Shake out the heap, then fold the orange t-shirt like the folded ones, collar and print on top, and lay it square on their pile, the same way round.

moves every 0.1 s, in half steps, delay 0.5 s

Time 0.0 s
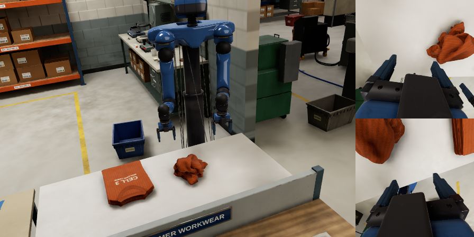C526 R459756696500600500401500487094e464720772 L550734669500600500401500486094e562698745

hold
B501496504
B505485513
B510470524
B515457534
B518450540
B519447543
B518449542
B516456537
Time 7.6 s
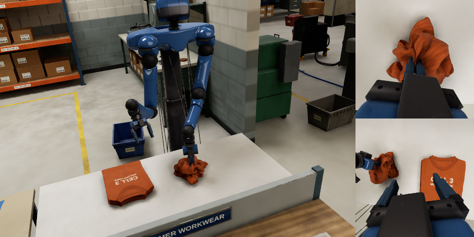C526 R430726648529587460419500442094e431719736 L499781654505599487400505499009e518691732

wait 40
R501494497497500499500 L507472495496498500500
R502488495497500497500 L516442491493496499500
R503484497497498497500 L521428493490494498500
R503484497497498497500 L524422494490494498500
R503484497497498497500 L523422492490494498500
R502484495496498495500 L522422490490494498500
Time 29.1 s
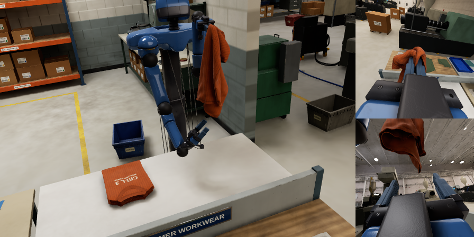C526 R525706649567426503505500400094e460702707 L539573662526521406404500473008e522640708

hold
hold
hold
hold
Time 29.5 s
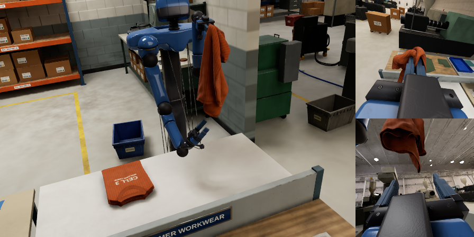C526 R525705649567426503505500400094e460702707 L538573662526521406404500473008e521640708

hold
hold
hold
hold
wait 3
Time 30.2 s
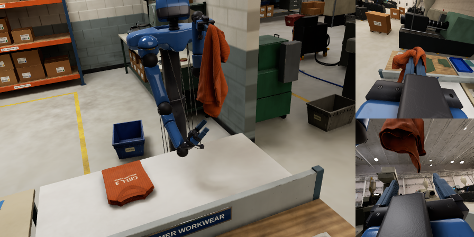C526 R525706649567426503505500400094e460702707 L538573662526521406404500473008e521640708

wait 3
R512482493500496500497
R527464486500492500494
R530458485500492500500
R529462487500492500500
R529462492500490500500
R527462497500490500493
R524464500500492500500
R524464505500492500497
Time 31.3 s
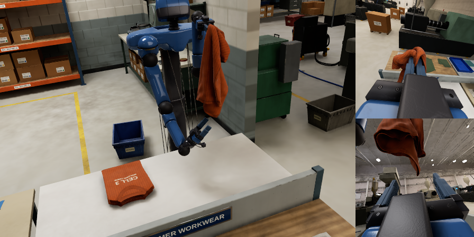C526 R529700647567426506509500400094e463699704 L538573662526521406404500473008e521640708

R525466507500490500500
R523468507500490500497
R523468507500492500500
R523474507500492500500
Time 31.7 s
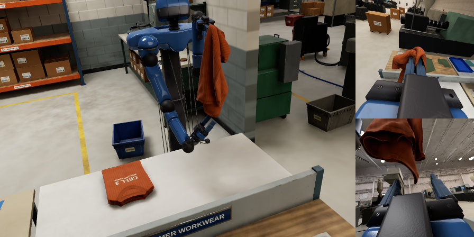C526 R535691645566426511516500401081e466696702 L538573661526521406404500473008e521640708

R514484507
R503494503
hold
L499498503
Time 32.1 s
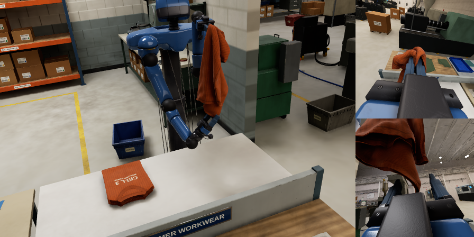C526 R540684647565426516523500403075e468695702 L538573662526521406404500473008e521640708

hold
hold
hold
hold
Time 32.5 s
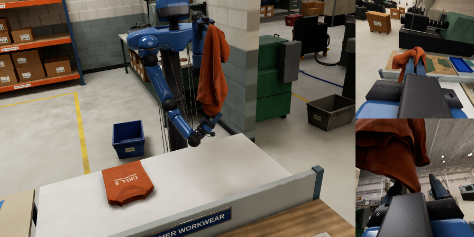C526 R542682647565426517525500403075e469695702 L538573662526521406404500473008e521640708

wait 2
R501498502500500500460
R501498502500500500460
R498500501500500500460
R498500501500500500460
R500500500500500500460
R501498502500500500462
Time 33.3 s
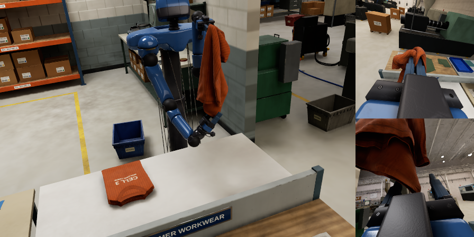C526 R542682647565426517525500403075e469695702 L538573662526521406404500473008e521640708

hold
hold
hold
hold
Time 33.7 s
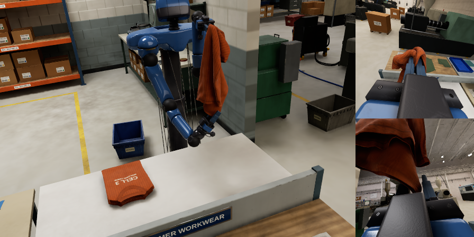C526 R542682647565426517525500403035e469695702 L538573662526521406404500473008e521640708

R500500500
hold
hold
hold
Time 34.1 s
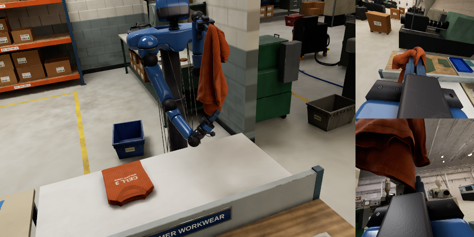C526 R542682647565426517525500403007e469695702 L538573662526521406404500473008e521640708

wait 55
R496498500499502503500 L503502501
R482496495491508510500 L517514499
R467496490484516518500 L532528499498502501500
R461492486481520521500 L540536498498504501500
R461488486481520521500 L540538498498504501500
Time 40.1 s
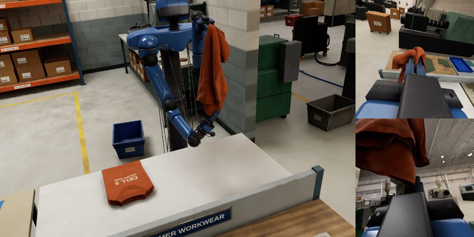C526 R542682647565426517525500403007e469695702 L538573662526521406404500473008e521640708

R463484486481520521500 L540540498497504499500
R464484487481522521500 L539542498
R466480487479522522500 L535544500498502501500
R466476487479520522500 L533544501498504501500
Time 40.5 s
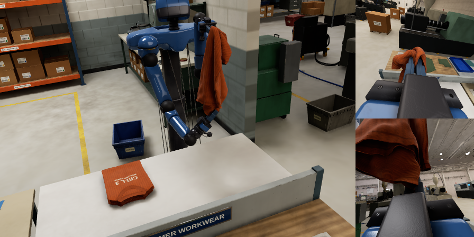C526 R536681645575436517516493401007e461702707 L544579661524520405403500475008e529646708

R468474486481520521500 L531546502498504501500
R472474486481520521500 L530548504498504501500
R475474487481520521500 L528550505499504498500
R475472489479520522500 L527552508500504500500
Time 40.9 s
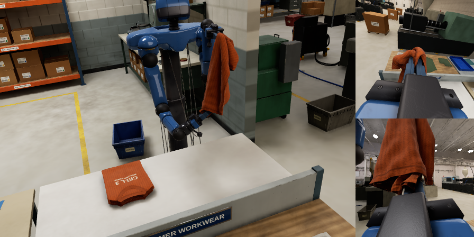C526 R529678642587452512502479402007e453707711 L553588660522519404403500477008e540656710

R475466489479520522500 L524558509505506502500
R477462488478518525500 L520562511512508501500
R477456488478518525500 L520568511516508502500
R477450486478518525500 L520574511519508503500
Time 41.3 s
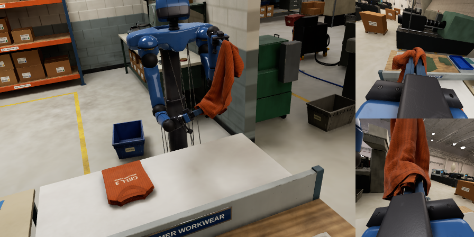C526 R523673639594467505493466406007e449708712 L559598661519518404402500480008e548668715

R478444484478518525500 L517578510518508501500
R479438483476520526500 L517580510516508502500
R480436485476520526500 L519580509516508502500
R483436486478518525500 L517578510516508502540
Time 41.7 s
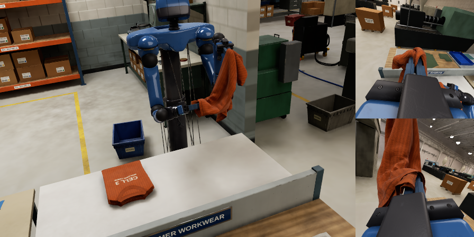C526 R518665636599485495488450414007e446707710 L564611663515524404401500485008e556678721

R485436487478518525500 L517574510516508502540
R487436486478518525500 L518570512518508501540
R491440489477518523500 L518562512519508503540
R493444490479518522500 L520556511516508502540
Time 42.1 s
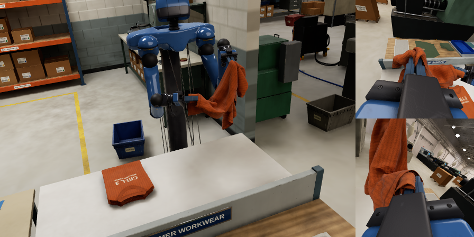C526 R513653632598502482488434426007e446702703 L568629665509536407400501490008e560688729

R497446493484514518500 L521548513512510501540
R500446496490510513500 L522542516509512500540
R500448496493508510500 L525536522506512499540
R498448496492508508500 L525534526504514500540
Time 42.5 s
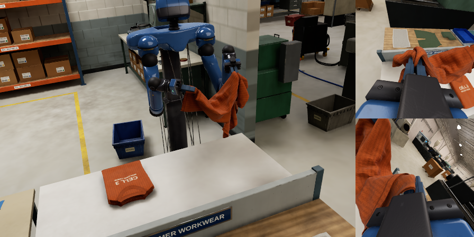C526 R509638629592517465493419442007e448693694 L572646667502550413400500497032e563695737

R498448496492508508500 L524530529504514498530
R501448497493508510500 L523528532505514498500
R501450497493508510500 L520528531506514499500
R503452497493508510500 L517530528506512499500
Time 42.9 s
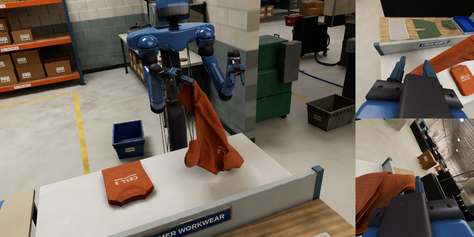C526 R509627627587524456497414449007e452684687 L577655670496555417400500505057e568699743

R503452497493508510500 L510530522506512499500
R503452497492508508500 L504530518504514500500
R503452497492508508500 L497530514501514502500
R504452498493508510500 L494528511496512502500
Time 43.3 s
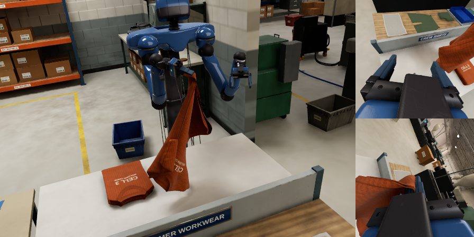C526 R509616626582527449501411454007e456675681 L582662676488558420401500515094e572702750

R506452499493508510500 L493528510495512502500
R506454499493508510500 L493530510495514502500
R506454499493508510500 L492530508495514502500
R508454499492510508500 L492530508495512502500
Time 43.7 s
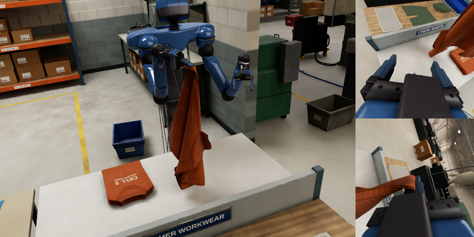C526 R510606625577530443504409458007e460665678 L584669681480561423403500525094e573705755

R511456500492510508500 L492530506495512502500
R512458501491508510500 L490530507493512503500
R512458503493508510500 L489530505493512503500
R514460503493508510500 L486530504495514502500
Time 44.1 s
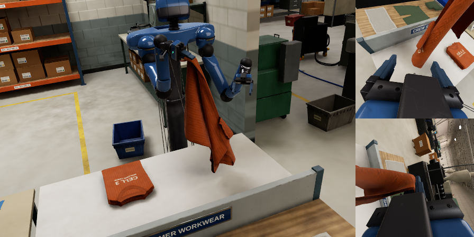C526 R511596624571532437509408462007e465654676 L582676682471558424406499535094e570709761

R517460504493508510500 L486530504495514502500
R519460503492508508500 L486530502495512502500
R521460504492508508500 L483530501495512502500
R519464505493508510500 L482528499495512502500
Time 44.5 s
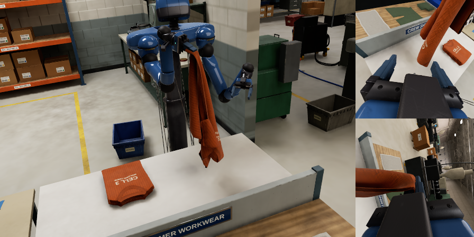C526 R514587624564534431513407467007e472645676 L580683684463553424410499544094e567713767

R511478504 L489516500496508502500
R503492503 L496504502
hold
hold
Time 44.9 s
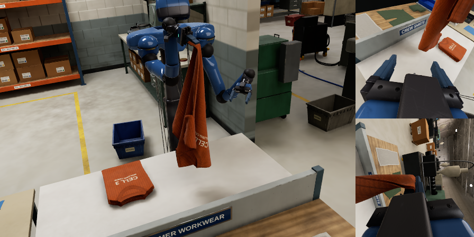C526 R518578625558534426517406470007e480636679 L577690684454549426415500552094e563715771

hold
hold
hold
hold
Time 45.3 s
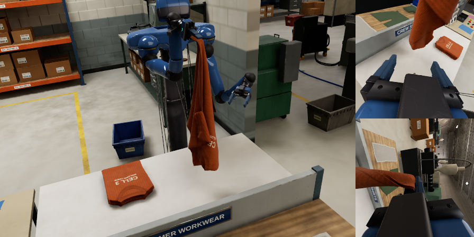C526 R520574625554535423520406472007e482633680 L576693684450547427418500557094e562715772

hold
hold
hold
hold
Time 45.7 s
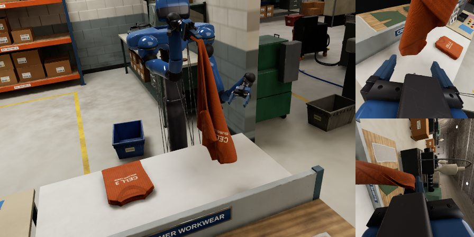C526 R520575625554535423520406472007e482633680 L575693684450547427417500556094e562715772

R500422500
R501368502
R499464507
R499582507
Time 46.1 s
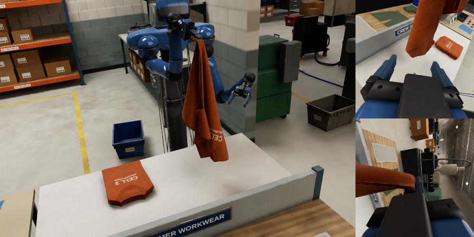C526 R520575625554535423520406472007e482633680 L575693684450547427417500556094e563715772

R501520497
R499418494
R498480501
R499594507
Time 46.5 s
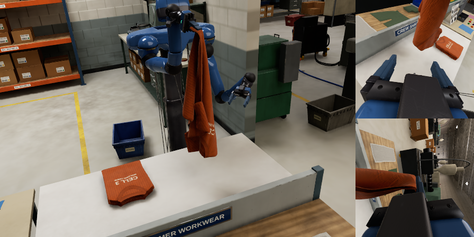C526 R520559625554535424520406471007e482620680 L575693683450547427417500556094e562715772

R500596504
R500538500
hold
hold
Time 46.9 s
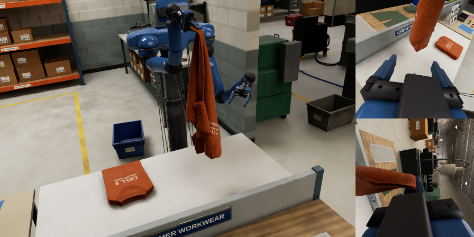C526 R520559624554535424520406471007e482620680 L575693683450547427417500556094e562715772

hold
hold
hold
hold
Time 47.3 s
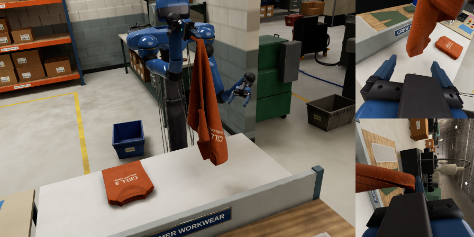C526 R520575625554534423520406472007e482633680 L575693684450547427417500556094e563715772

hold
hold
hold
hold
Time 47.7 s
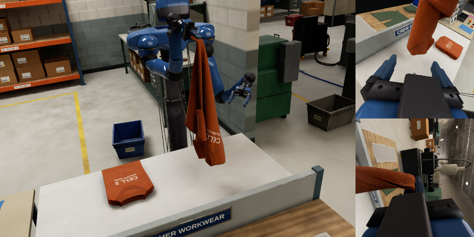C526 R520575625554535423520406472007e482633680 L575693684450547427417500556094e562715772

hold
hold
hold
hold
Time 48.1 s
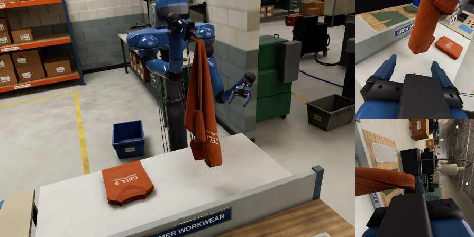C526 R520575625554535423520406472007e482633680 L575693684450547427417500556094e562715772

hold
hold
hold
hold
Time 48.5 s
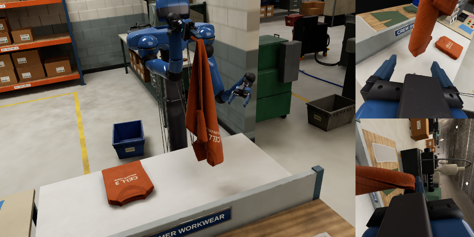C526 R520575625554535423520406472007e482633680 L575693684450547427417500556094e562715772

hold
hold
hold
hold
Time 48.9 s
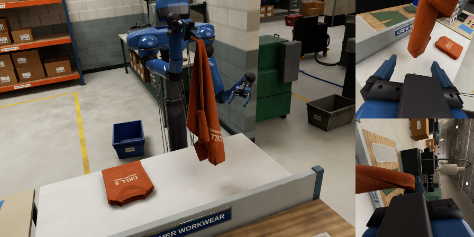C526 R520575625554535423520406472007e482633680 L575693684450547427417500556094e562715772

hold
hold
hold
hold
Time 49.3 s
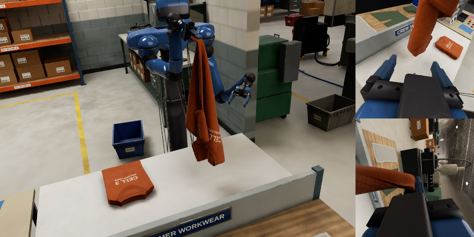C526 R520575625554535423520406472007e482633680 L575693684450547427417500556094e562715772

hold
hold
hold
hold
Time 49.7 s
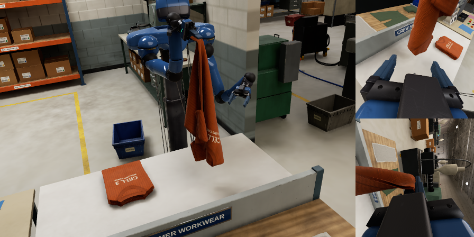C526 R520575625554535423520406472007e482633680 L575693684450547427417500556094e562715772

hold
hold
hold
hold
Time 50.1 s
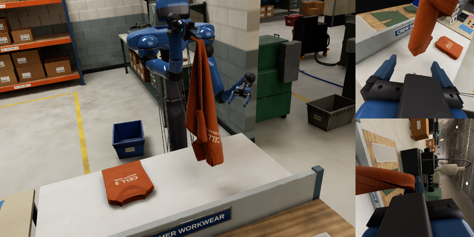C526 R520575625554535423520406472007e482633680 L575693684450547427417500556094e562715772

hold
hold
hold
hold
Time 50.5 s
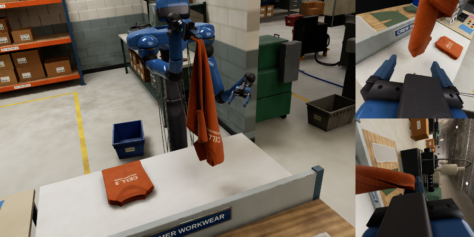C526 R520575625554535423520406472007e482633680 L575693684450547427417500556094e562715772

hold
hold
hold
hold
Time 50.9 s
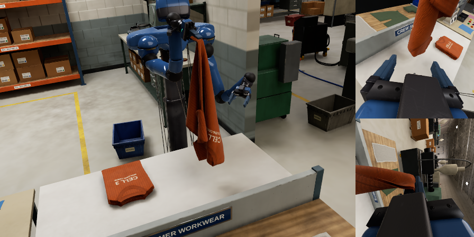C526 R520575625554535423520406472007e482633680 L575693684450547427417500556094e562715772

hold
hold
hold
hold
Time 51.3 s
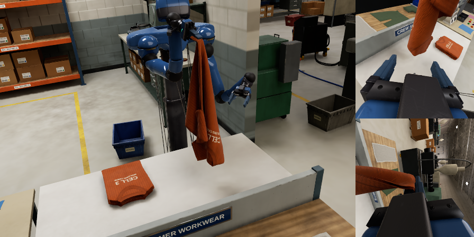C526 R520575625554535423520406472007e482633680 L575693684450547427417500556094e562715772

hold
hold
hold
hold
hold
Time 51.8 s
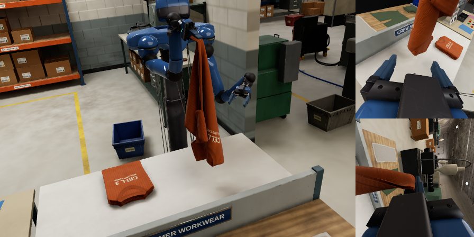C526 R520575625554535423520406472007e482633680 L575693684450547427417500556094e562715772

hold
hold
hold
hold
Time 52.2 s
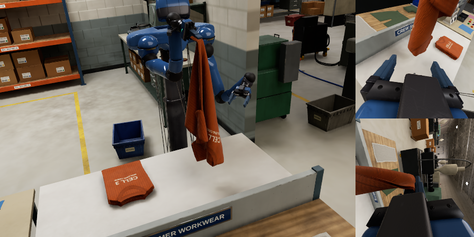C526 R520575625554535423520406472007e482633680 L575693684450547427417500556094e562715772

hold
hold
R500498500497492499500 L490492493500504500500
R503498501497484499500 L480486485500508500500
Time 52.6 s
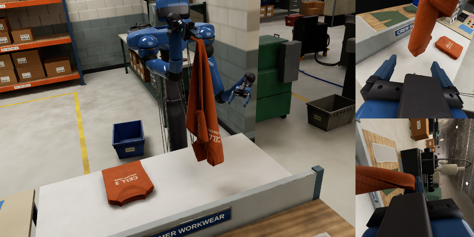C526 R520575625554535423520406472007e482633680 L575693684450547427417500556094e562715772

R500498500499482498500 L476482480500508500500
R499498498499482498500 L478482479500508500500
R500498500499482498500 L479484481500508500500
R502500504499482498500 L479484483500508500500
R503498503499482498500 L479484483500510500500
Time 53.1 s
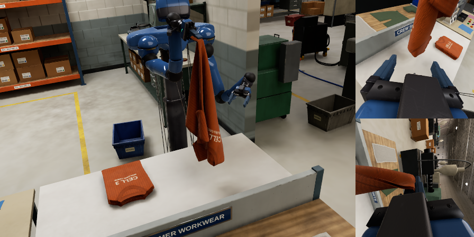C526 R520575625557534425521406473007e480634679 L574692683449547428419500558094e563715770

R503498503499482498500 L479482483500510500500
R502498504497482499500 L479482483500508500500
R501498502497482499500 L479482481500508500500
R498498501499482498500 L479484481500508500500
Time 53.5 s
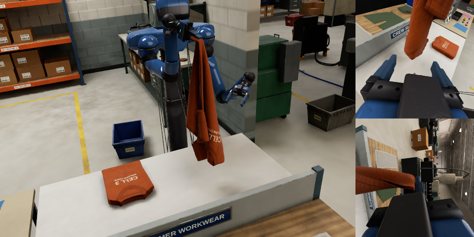C526 R520575625567533434523406476007e475634676 L569688678444547432422500563094e564712765

R499498503499482498500 L477482482498508501500
R502498504499482498500 L478482484498508501500
R502498504498482496500 L479484483500510500500
R502498504498482496500 L479484483500510500500
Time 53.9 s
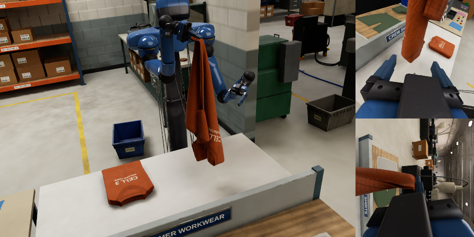C526 R521574625576531443525405481007e470634674 L565684674440547436427500568094e566710759

R499498503499482498500 L481482482500508500500
R499498503497482499500 L479484483500508500500
R499498503497482499500 L479484481500508500500
R499498503499482498500 L479482483500508500500
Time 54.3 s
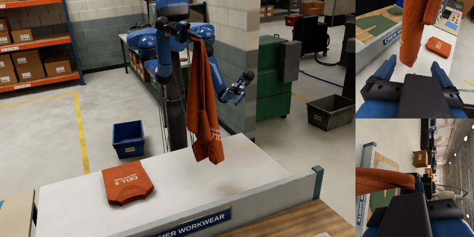C526 R521574625583530454526405485007e465634673 L560681670435547440432500573094e566707754

R500496504499482498500 L479482483500508500500
R502498504499482498500 L479484483500508500500
R502498504499482498500 L479482483500510500500
R499498503499482498500 L479482483500510500500
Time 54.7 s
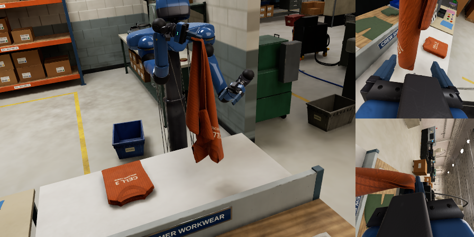C526 R521574626589528465526404489007e461633672 L555677666431547444437500578094e566703749

R499498503499484498500 L480484485500508500500
R499498503499490498500 L487490490
hold
hold
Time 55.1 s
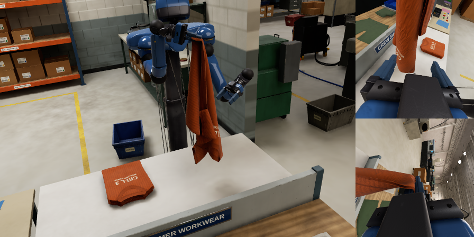C526 R522574626594527478526404493007e459631671 L551674661428547449442500582094e566699743

hold
hold
hold
L500500500
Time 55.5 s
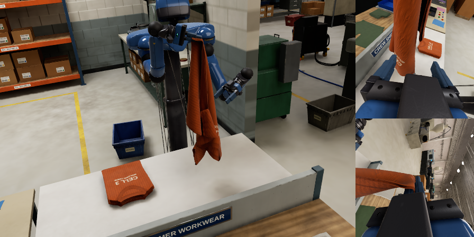C526 R521574626596526487526403496007e457629671 L547671658426547453446499584094e566697740

hold
L500500500
hold
hold
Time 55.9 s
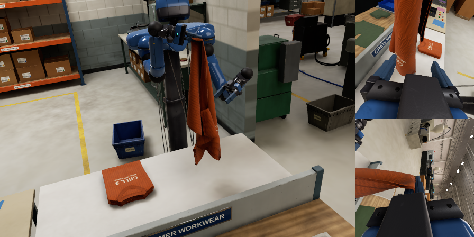C526 R522574627596526487526403496007e457629671 L548671659426547453446499584094e566697740

hold
hold
hold
hold
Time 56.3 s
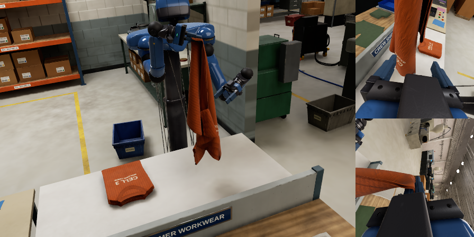C526 R521574626596526487526403496007e457629671 L548671658426547453446499584094e566697740

hold
hold
hold
hold
